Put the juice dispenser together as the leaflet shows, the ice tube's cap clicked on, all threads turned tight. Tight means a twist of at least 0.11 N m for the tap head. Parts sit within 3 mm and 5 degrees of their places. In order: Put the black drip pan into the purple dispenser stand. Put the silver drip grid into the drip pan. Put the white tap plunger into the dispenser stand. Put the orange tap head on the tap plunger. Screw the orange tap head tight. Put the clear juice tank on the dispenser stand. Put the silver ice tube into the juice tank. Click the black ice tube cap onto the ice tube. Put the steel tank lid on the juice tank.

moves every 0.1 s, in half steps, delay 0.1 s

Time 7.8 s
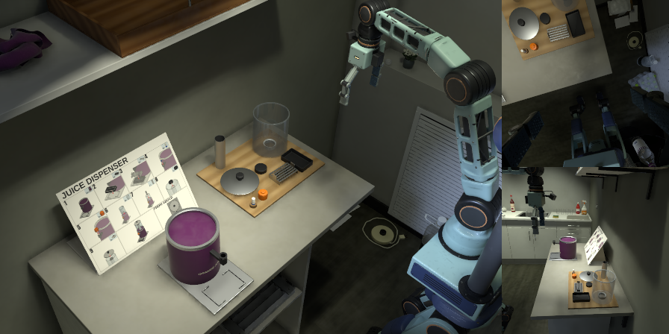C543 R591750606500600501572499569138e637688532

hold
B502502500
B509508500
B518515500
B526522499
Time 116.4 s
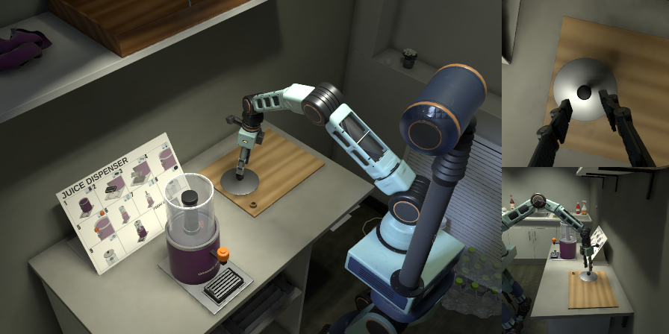C543 R501838620487599504528500596050e554724556

R491544501
R491546501
R493538500
R496528501
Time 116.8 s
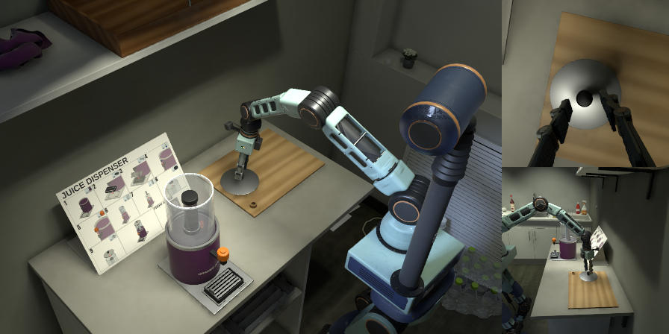C543 R499847620487599504527500596050e551730558

R497520499
R497516499
R498508501
hold
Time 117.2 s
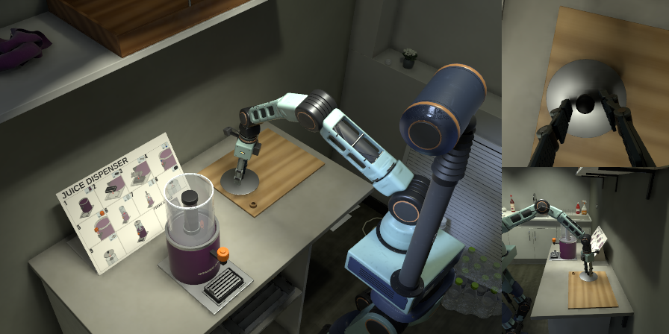C543 R498851620487599504527500596050e551732559

hold
R502500499500500500460
R500500500500500500460
R500500500500500500460
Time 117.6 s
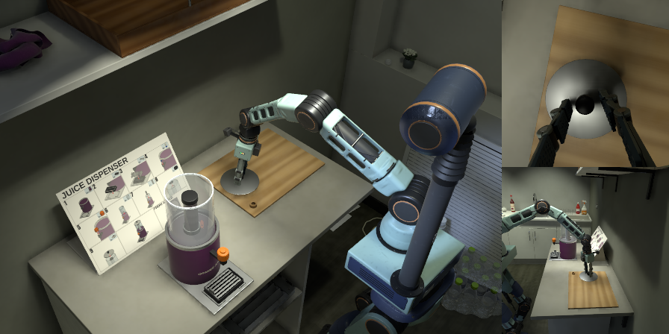C543 R498851620487599504527500596041e551732559

R500500500500500500460
hold
hold
hold
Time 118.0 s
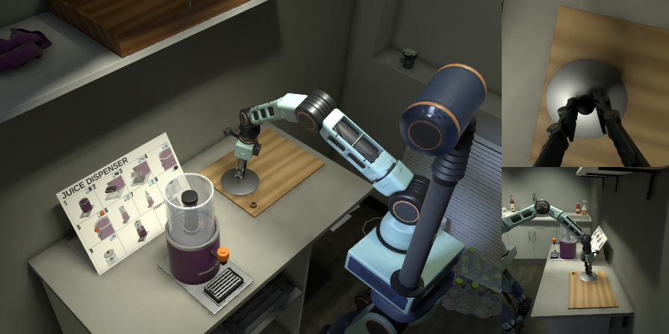C543 R498851620487599504527500596028e551732559

hold
R500494500
R500482500
R500468500
R500456500e501480484
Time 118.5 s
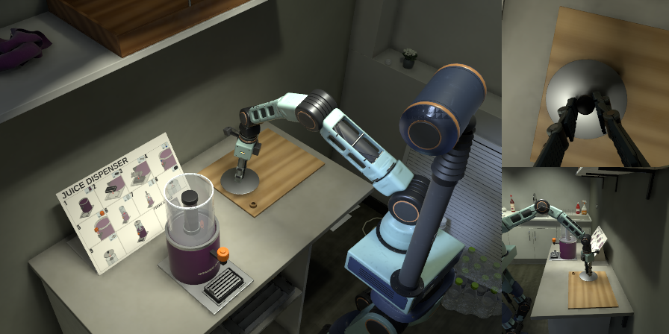C543 R499849620487599504527500596028e551730559

R500456500e501482484
R499464498e504484492
R500476500
hold
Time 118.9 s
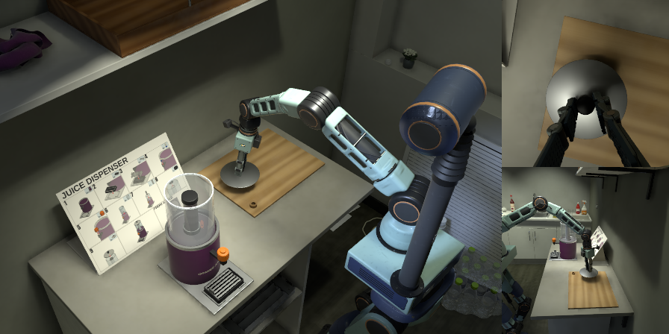C543 R498841620487599504527500596028e552726556

hold
hold
R496484488
R491468472
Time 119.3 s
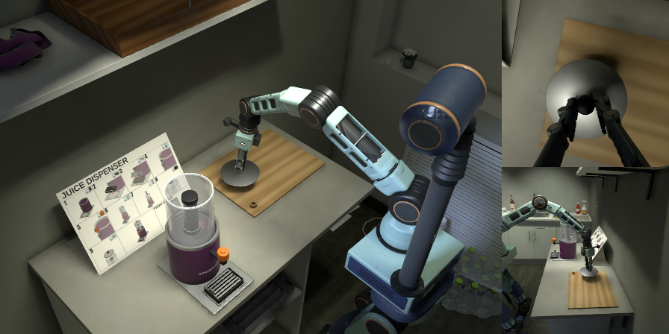C543 R498839619487599504527500596028e552725555

R483450454
R478438443
R476430437499500498500
R477424435
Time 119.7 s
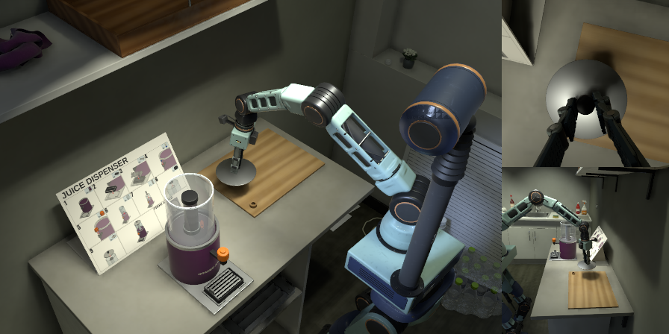C543 R494828609486599504527500596028e553719549

R480422439
R478416443
R479414444499498498500
R481414448
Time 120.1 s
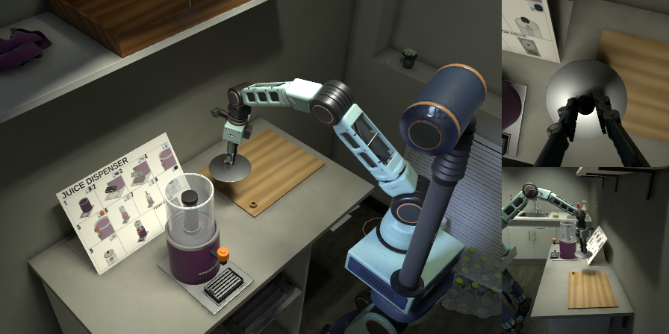C543 R490811596487599504527500596028e557709538

R479414449e517474461
R480416450e515478465
R479414449e517480471
R481414448498498501500e516482474
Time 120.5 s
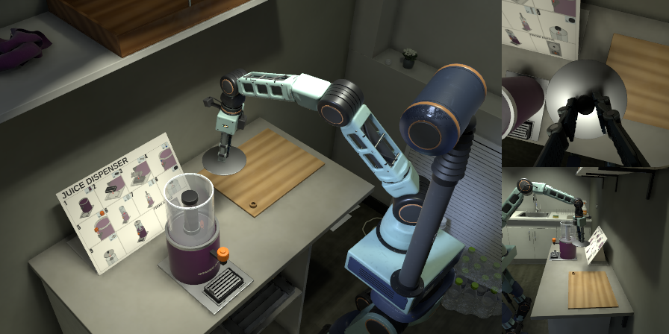C543 R485792585488599504527499596028e561703530

R482414449
R481414448
R480418446
R476420441499498498500
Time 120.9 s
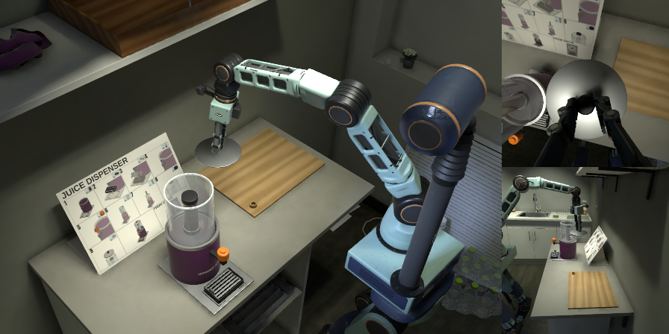C543 R481773574487599504526500597028e564700525

R473436429
R471456418
R467476409
R464492406500498500500
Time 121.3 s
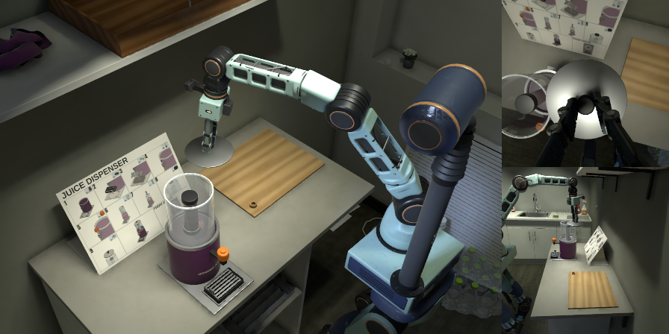C543 R474761555488599503525500597028e563700519

R463500404
R464500406
R468502411
R472508420
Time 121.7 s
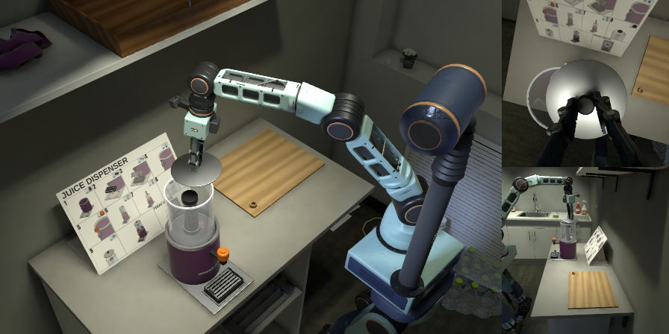C543 R466761535488599504525500597028e560703512

R478510440
R487508463
R495504482
hold
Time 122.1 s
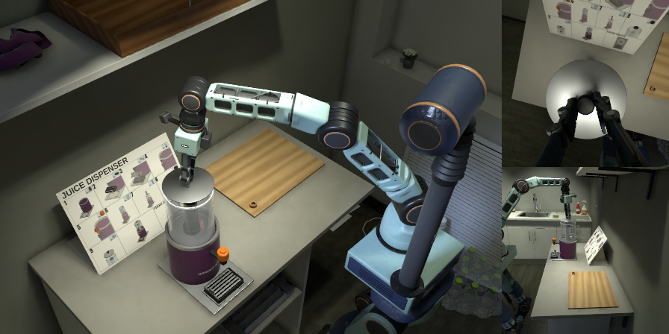C543 R463763525488599503525500597028e558705508

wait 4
R501498502
hold
hold
hold
R503504501501500504500
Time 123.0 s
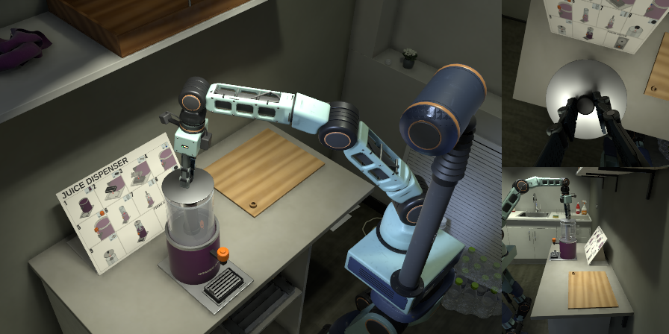C543 R463763525488599503525500597028e558704509

R504508499502500511500e529476485
R506508501502500511500e530476484
R504510499503500508500
R501512502
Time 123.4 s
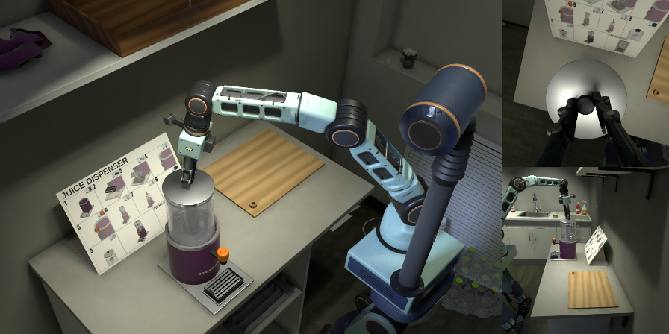C543 R464764525482598504524500597028e562701506

R500510500
R502506499
R504504499499500498500
R504500499498500494500
